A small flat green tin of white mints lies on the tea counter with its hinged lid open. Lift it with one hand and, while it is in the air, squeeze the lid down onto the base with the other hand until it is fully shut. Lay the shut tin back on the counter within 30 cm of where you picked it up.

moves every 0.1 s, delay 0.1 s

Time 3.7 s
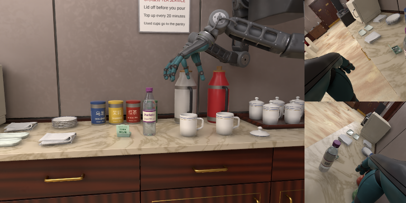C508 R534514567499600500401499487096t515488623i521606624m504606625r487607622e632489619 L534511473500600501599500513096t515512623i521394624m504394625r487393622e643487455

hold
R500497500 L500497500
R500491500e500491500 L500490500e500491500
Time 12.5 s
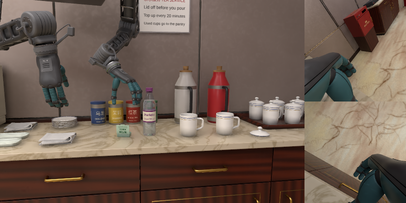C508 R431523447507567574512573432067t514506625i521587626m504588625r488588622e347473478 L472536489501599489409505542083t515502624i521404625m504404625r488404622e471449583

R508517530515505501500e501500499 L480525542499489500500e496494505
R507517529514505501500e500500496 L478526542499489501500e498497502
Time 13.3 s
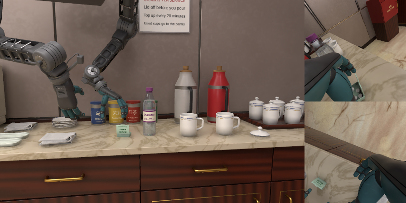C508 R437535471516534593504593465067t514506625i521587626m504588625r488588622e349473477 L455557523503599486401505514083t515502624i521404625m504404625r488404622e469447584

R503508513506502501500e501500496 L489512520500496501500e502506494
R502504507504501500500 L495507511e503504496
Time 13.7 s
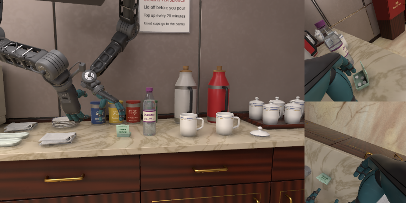C508 R438537476518527595503596472067t514506625i521587626m504588625r488588622e349473476 L451561530503599485401505509083t515502624i521404625m504404625r488404622e469449582

L500500499
L502499499
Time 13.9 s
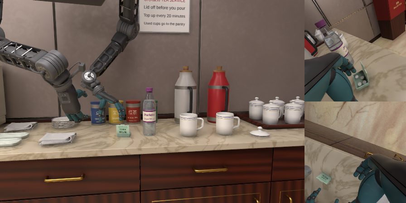C508 R438537476518527595503596472067t514506625i521587626m504588625r488588622e349474476 L451561530503599485400505509083t515502624i521404625m504404625r488404622e469450582

L514499496
L527499492
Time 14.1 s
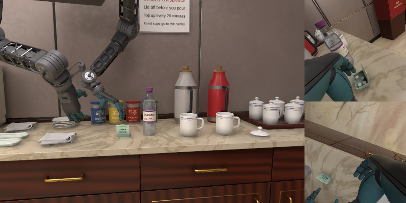C508 R438537476518527595503596472067t514506625i521587626m504588625r488588622e349474476 L452561530503599485400505508083t515502624i521404625m504404625r488404622e469450582

L535499490500501500500
L533502491
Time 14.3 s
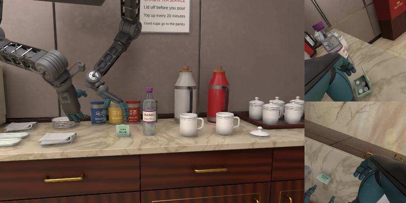C508 R438537476518527595503596472067t514506625i521587626m504588625r488588622e349474476 L459561528503599486400505509083t515502624i521404625m504404625r488404622e472449583

L522511494
L510521497
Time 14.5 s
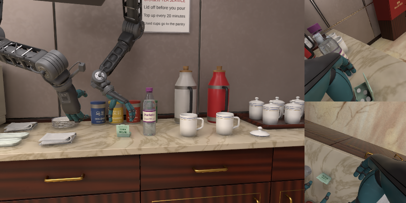C508 R438537476518527595503596472067t514506625i521587626m504588625r488588622e349474476 L466563526503599486401505509083t515502624i521404625m504404625r488404622e477450582

L501525499
L500523500
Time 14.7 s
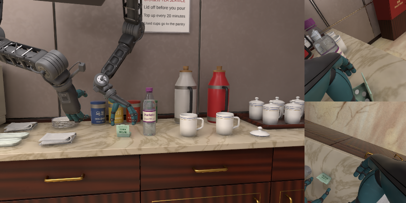C508 R438537476518527595503596472067t514506625i521587626m504588625r488588622e349474476 L466567526503599485401505509083t515502624i521404625m504404625r488404622e477451581

L500520500
L500517500
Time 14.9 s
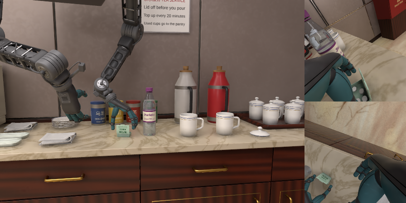C508 R438537476518527595503596472067t514506625i521587626m504588625r488588622e349474476 L467572526503599485401505509083t515502624i521404625m504404625r488404622e475454578

L500510500
hold
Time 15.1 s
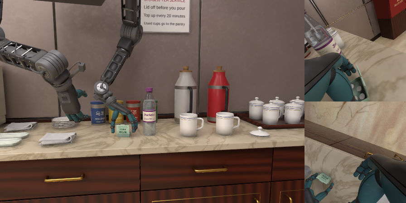C508 R438537476518527595503596472067t514506625i521587626m504588625r488588622e349474476 L467575525503599485401505509083t515502624i521404625m504404625r488404622e474456576

hold
hold
L500502500t500488500i500512500m500512500r500512500
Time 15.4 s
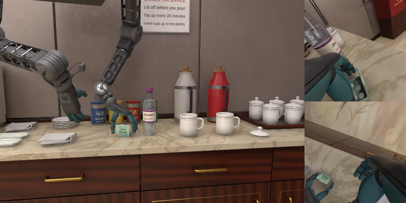C508 R438537476518527595503596472067t514506625i521587626m504588625r488588622e349474476 L466575525503599485401505509083t515502624i521404625m504404625r488404622e474456575

L500504500
L500505500t500489500i500512500m500512500r500512500
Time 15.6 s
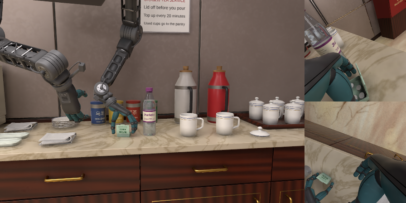C508 R438537476518527595503596472067t514506625i521587626m504588625r488588622e349474476 L467576526503599485401505509071t515496625i521411625m504410625r488410622e474456575

L500505500t500489500i500511500m500512500r500512500
L500506500t500491500i500505500m500505500r500505500
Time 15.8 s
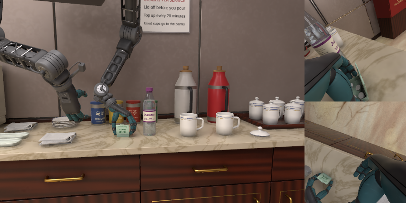C508 R438537476518527595503596472067t514506625i521587626m504588625r488588622e349474476 L467577525503599485401505509059t515490624i521417625m504416625r488417622e474457574

L500500500t500498500i500501500m500500499r500501500
Lt500488499i500504499m500500499r500501500
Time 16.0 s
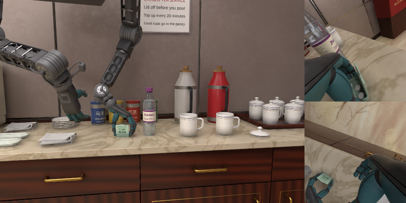C508 R438537476518527595503596472067t514506625i521587626m504588625r488588622e349474476 L467578525503599485401505509057t516490625i521419625m504419626r487420622e474458574

Lt500480498i500510499m500504499
Lt501478497i500512499m500506499
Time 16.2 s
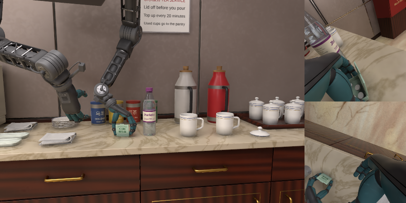C508 R438537476518527595503596472067t514506625i521587626m504588625r488588622e349474476 L467577525503599485401505509057t516489625i521418625m504418625r487419622e474457574

Lt501477496i500514498m500508499
L500500501i499515498r500503499
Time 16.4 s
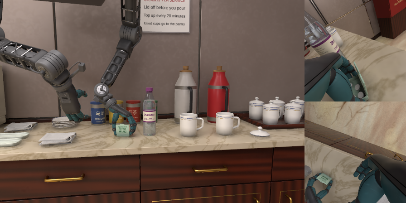C508 R438537476518527595503596472067t514506625i521587626m504588625r488588622e349474476 L467577525503599485401505509055t516488625i521418625m504418625r487419622e474457574

hold
R501503505501501500500 L499496501500501500500m500507499
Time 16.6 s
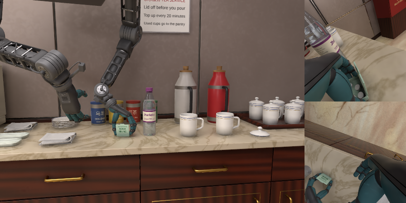C508 R438537476518527595503596472067t514506625i521587626m504588625r488588622e349474476 L467577526503599485401505509055t516488624i521419625m504419625r487419622e474457574

R503508511504501500500e503500501 L497490500500502500500
R505513519506502500500e504500496 L496484500500503500500
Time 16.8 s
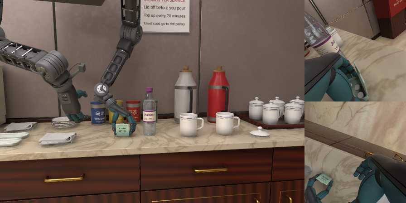C508 R438538477519526595503596473067t514506625i521587626m504588625r488588622e349474476 L466576526503599485401505510055t516488624i520419625m504419625r487419621e474457574

R506515522507503500500e505501498 L495479498500503500500
R506516525508503501500 L492476498500503500500
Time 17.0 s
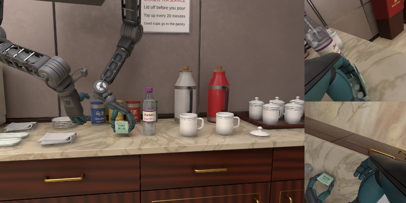C508 R439541481520521596503598478067t514506625i521587626m504588625r488588622e350474476 L465572525503599485401505512055t516488624i520419625m504419625r487419621e475455576

R508515530509503501500 L489473497500504500500
R508513530508503500500 L485470495500505500500
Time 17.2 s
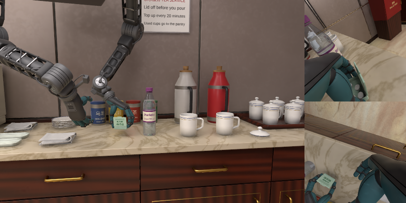C508 R441544487522515596501599484067t514506625i521587626m504588625r488588622e352474476 L463567525502599486401504515055t516488624i520419625m504419625r487419621e476453579

R507510529507503500500 L482468493500506500500
R506508526507503501500 L477468491500506500500
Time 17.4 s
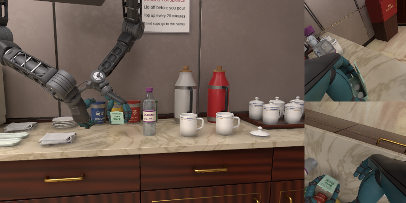C508 R443546493524509597501600490067t514506625i521587626m504588625r488588622e355474479 L460560524502599486402504518055t516488624i520419625m504419625r487419621e476450582

R506506523506502501500 L475469489500505500500t500477497i500514499
R506505519505502500500 L475474489500505500500
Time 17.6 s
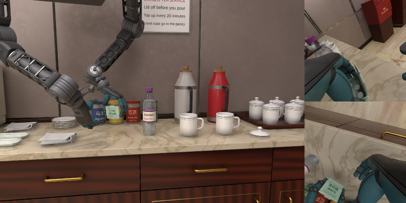C508 R444548498526504597500600496067t514506625i521587626m504588625r488588622e357474482 L455554522501599486403504523055t516488624i520419625m504419625r487419621e476447585

R504503516504501500500 L479480490500504500500
R503502511502501500500 L486488494
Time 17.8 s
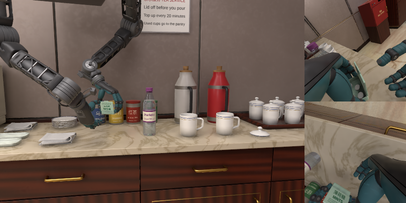C508 R445549502527501596501600499067t514506625i521587626m504588625r488588622e359474483 L450548520501599486404504526055t515489624i521419625m504419625r487419621e474446586

R501501505
L499499499
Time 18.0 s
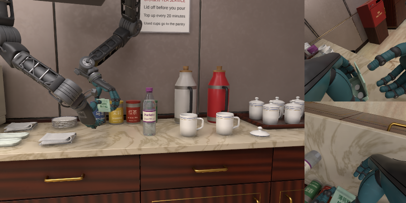C508 R446549504527500596501600500067t514506625i521587626m504588625r488588622e360474484 L448546519500599486404504527055t515489624i521419625m504419625r487419621e472445586

hold
hold
R500500500
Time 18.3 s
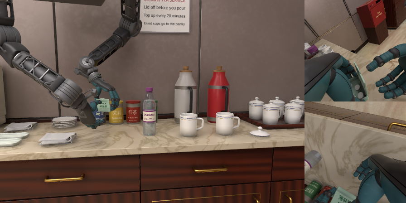C508 R446549504527500596501600500067t514506625i521587626m504588625r488588622e359474484 L448546519500599486404504527055t515489624i521419625m504419625r487419621e472445586

R501500502t501503500i500497500m500495500r500495500
R503499508
R506499516m500495500r500495500
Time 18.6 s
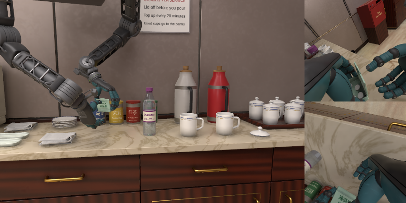C508 R446549505527500596501600500062t515508625i521585626m504584625r488585622e360474485 L448546518500599486404504527055t515489624i521419625m504419625r487419621e472445586

R509498522t500503500i500497500m500495500r500495500
R509499525i500497500m500495500r500495500 L500500500
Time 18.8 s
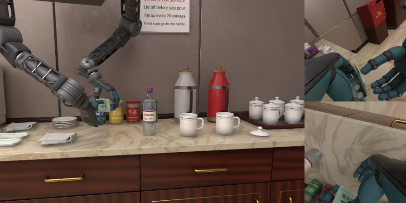C508 R447549509527500596501600500060t515509625i521585626m504582625r488583622e360474486 L448546519500599486404504527055t515489624i521419625m504419625r487419621e472445586

R508499525t500503500i500496500m500495500r500495500
R506500523t500503500i500496500m500495500r500495500
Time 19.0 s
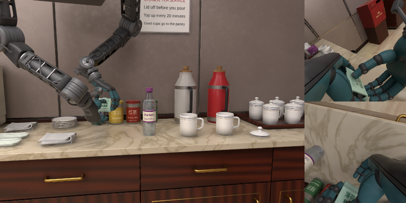C508 R449548514527500596501600500056t515510625i521583626m504579625r488580622e361474488 L448546519500599486404504527055t515489624i521419625m504419625r487419621e472445586

R506499518t500503500i500496500m500495500r500495500 Lt499477496
R504500514t500504500i500495500m500495500r500495500
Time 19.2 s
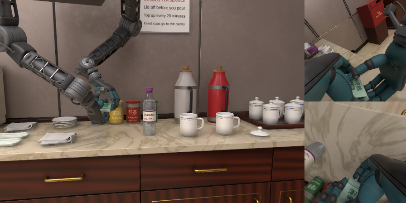C508 R451548518527500596501600500051t515512625i521580626m504576625r488577622e362474491 L448546519500599486404504527055t515489624i521419625m504419625r487419621e472446586

R502500508t500504500i500495500m500495500r500495500
Rt500504500i500494500m500495500r500495500
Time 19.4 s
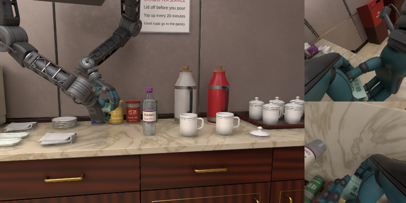C508 R451548521527500596500600500046t515514625i521577626m504573625r488574622e362474492 L448546519500599486404504527055t514489624i521419625m504419625r487419621e472446586

Rt500505500i500494500m500495500r500495500
Rt500505500i500493500m500495500r500495500
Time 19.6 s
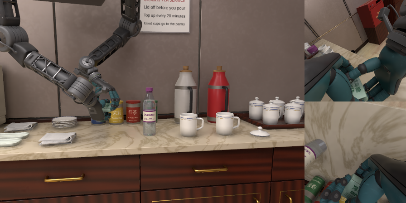C508 R451548521527500596501600500041t515516625i521574626m504570625r488570622e363474492 L448546518500599486404504527055t514489624i521419625m504419625r487419621e472446586

Rt500506500i500493500m500495500r500495500
Rt500506500i500493500m500495500r500495500 Lt502477496
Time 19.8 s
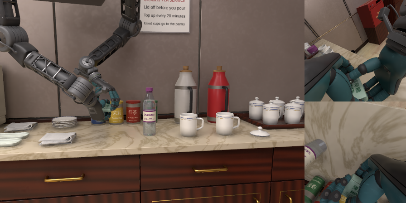C508 R451548521527500596501600500034t515519625i521569626m504567625r488567622e362474492 L448546518500599486404504527055t514489624i521419625m504419625r487419621e472446586

Rt500507500i500493500m500495500r500495500
Rt500507500i500493500m500495500r500495500
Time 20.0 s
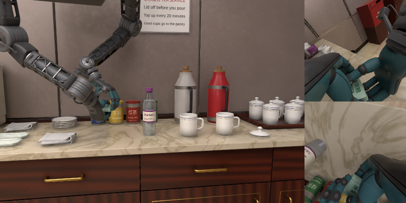C508 R451548521527500596501600500027t515523625i521565626m504564626r488564622e362474492 L448546518500599486404504527055t514489624i521419625m504419625r487419621e472446586

Rt500507500i500493500m500495500r500495500
Rt500507499i500493499m500500499r500495500
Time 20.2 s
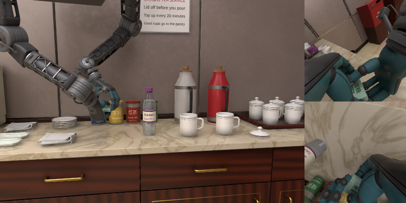C508 R451548521527500596501600500020t515527625i521561626m504561626r488561622e362474492 L448546518500599486404504527055t515489624i521419626m504419625r487419621e472446586

Rt500507499i500498499r500497500
Rt500509498i500493498m500496499r500498499
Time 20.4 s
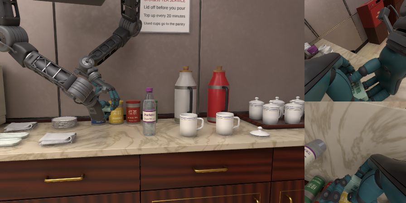C508 R451548521527500596501600500016t515529625i521559626m504561625r487560622e362474492 L448546518500599486404504527055t515489624i521419626m504419625r487419621e472445586

Rt502521493i500486495m500492498r500495498
Rt503532486i499479491m500489496r501494497
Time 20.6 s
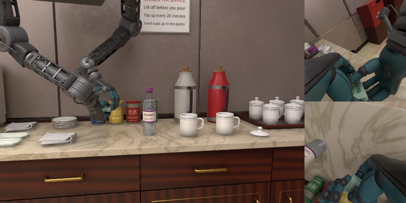C508 R451548521527500596501600500015t515530625i521559626m504560625r487560622e362474492 L448546518500599486404504527055t515489624i521419626m504419625r487419621e472445586

Rt504534485i499478491
Ri498478491m501489496r501494498
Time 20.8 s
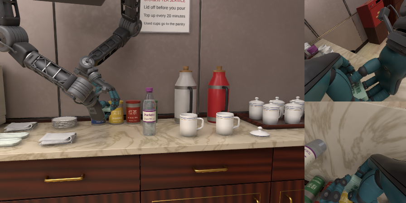C508 R451548521527500596501600500013t515531624i522558626m504559625r487559622e362474492 L448546518500599486404504527055t515489624i521419626m504419625r487419621e472445586

Rr500495498
Ri489479490
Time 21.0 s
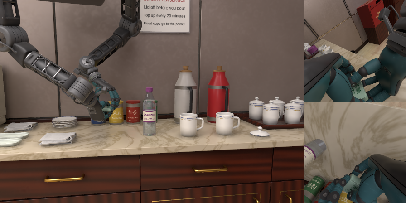C508 R451548521527500596500600500012t517530625i531557626m504558625r488559622e362474492 L448546518501599486404504527055t515488624i521419626m504419625r487419621e472445586

Rt502535484
hold
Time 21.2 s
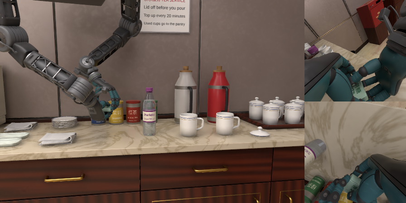C508 R451548521527500596500600500012t516531625i526558626m505558626r487559622e363474492 L448546518501599486404504527055t515488624i521419626m504419625r487419621e472445586

hold
R500499499t505534485m500489495r501494498
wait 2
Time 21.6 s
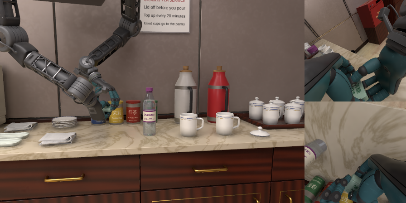C508 R451548521527500596501600500012t515532624i523558626m504559626r487559622e362474492 L448546518500599486404504527055t515489624i521419626m504419625r487419621e472445586

Rt506532486
R500500499t503516495i498489496m500495498r501497499
R500500498t500499500i500501500m500501500r500501500
R499500495t500498500i500502500m500502500r500503500
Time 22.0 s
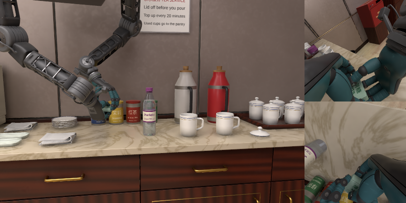C508 R451548521527500596501600500013t515531625i523558626m504559626r487559622e362474492 L448546518500599486404504527055t515488624i521419626m504419625r487419621e472445586

R498500492t500496500i500504500m500504500r500504500
R495499483t500490499i500513499m501509499r500511500
